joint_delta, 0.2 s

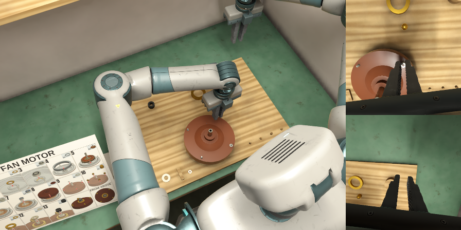R joints 105 43 -113 85 -78 78 -136, 680 -329 177, 0 0 -100, -9 -100 0, 19. L joints 87 -1 -98 104 85 -83 108, 443 -128 97, 0 0 -100, 5 -100 0, 11. Torso joints 760. Base. Camera 21 214 1128, 42 -16 -89, -41 -91 -3

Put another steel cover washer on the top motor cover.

L495499496497494503499499 B500500500
